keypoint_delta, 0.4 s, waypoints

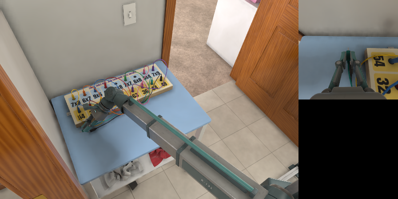R -294 968 595, -64 65 -41, -53 0 85, 12. Base. Camera 1030, 2 78 63, 100 -2 0

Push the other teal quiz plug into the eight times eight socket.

R487345538557561560572561542
